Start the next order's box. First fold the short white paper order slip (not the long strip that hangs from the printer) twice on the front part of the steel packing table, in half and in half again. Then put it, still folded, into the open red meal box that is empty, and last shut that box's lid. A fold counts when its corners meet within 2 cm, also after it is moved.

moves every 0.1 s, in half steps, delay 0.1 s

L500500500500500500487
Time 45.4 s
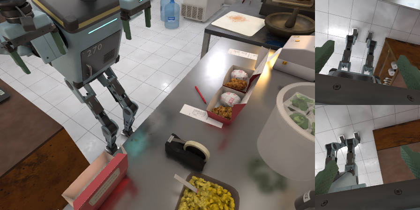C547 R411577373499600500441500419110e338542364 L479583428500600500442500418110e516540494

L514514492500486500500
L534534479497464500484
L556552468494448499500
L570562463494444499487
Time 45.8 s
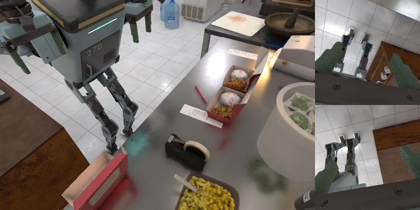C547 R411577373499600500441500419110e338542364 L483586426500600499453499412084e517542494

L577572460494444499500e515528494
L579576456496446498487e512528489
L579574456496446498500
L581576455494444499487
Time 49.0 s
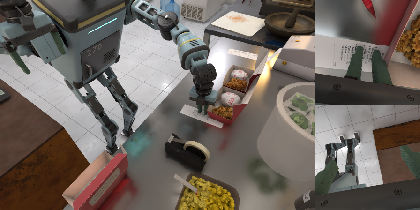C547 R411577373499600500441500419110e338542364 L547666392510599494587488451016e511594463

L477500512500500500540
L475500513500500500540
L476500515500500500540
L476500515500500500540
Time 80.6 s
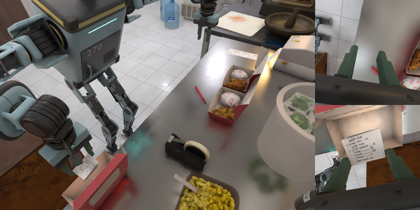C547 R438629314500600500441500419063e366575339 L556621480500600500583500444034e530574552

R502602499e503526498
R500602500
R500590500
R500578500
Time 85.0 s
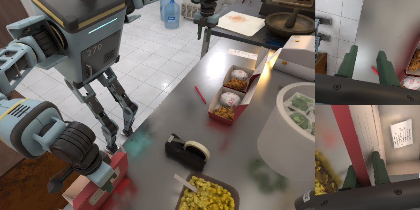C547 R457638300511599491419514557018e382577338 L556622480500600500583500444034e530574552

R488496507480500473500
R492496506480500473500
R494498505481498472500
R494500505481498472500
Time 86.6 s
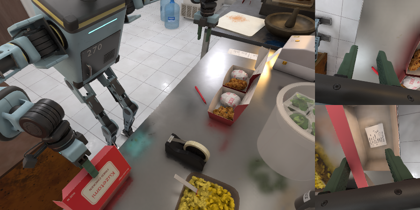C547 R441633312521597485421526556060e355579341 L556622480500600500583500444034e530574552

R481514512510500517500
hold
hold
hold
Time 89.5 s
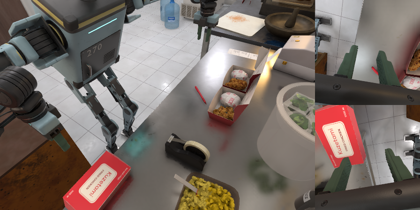C547 R421616326506600495418508557060e345580345 L556621480500600500583500444034e530574552

hold
hold
R500500500
hold
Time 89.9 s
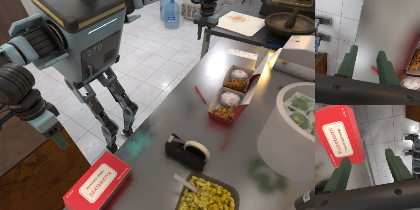C547 R421616326506600496418507557060e345579345 L556622480500600500583500444034e530574552

hold
hold
hold
hold
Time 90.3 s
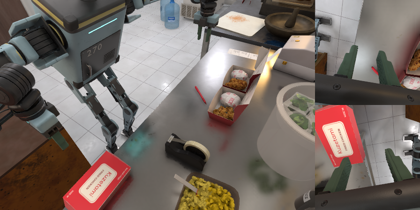C547 R421616326506600496418507557060e345579345 L556622480500600500583500444034e530574552

hold
hold
hold
hold
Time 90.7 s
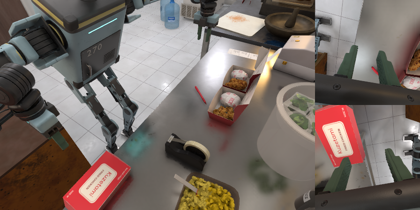C547 R421616326506600496418507557060e345579345 L556622480500600500583500444034e530574552

done
